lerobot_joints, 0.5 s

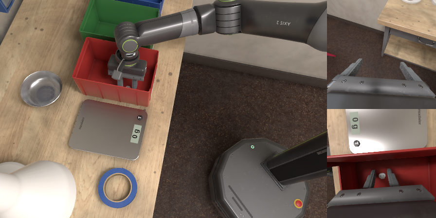R joints 11 56 64 69 -79 115, 467 -588 924, 19 20 -96, 71 -70 0, 33. L joints 23 20 97 35 -81 -18, 624 243 1017, 57 -31 -76, -49 -87 -1, 110. Torso joints 846. Camera 635 -218 1735, -26 -28 -92, -82 56 6
{"right_j1.pos": 11.2, "right_j2.pos": 55.7, "right_j3.pos": 64.4, "right_j4.pos": 69.3, "right_j5.pos": -79.0, "right_j6.pos": 114.6, "right_grip.pos": 30, "left_j1.pos": 23.0, "left_j2.pos": 19.6, "left_j3.pos": 97.5, "left_j4.pos": 34.8, "left_j5.pos": -80.7, "left_j6.pos": -18.0, "left_grip.pos": 100, "t1.pos": 846.0}

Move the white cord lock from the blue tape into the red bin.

{"right_j1.pos": 10.9, "right_j2.pos": 57.0, "right_j3.pos": 66.0, "right_j4.pos": 70.3, "right_j5.pos": -79.7, "right_j6.pos": 115.7, "right_grip.pos": 30, "left_j1.pos": 23.0, "left_j2.pos": 19.6, "left_j3.pos": 97.5, "left_j4.pos": 34.8, "left_j5.pos": -80.7, "left_j6.pos": -18.0, "left_grip.pos": 100, "t1.pos": 846.0}
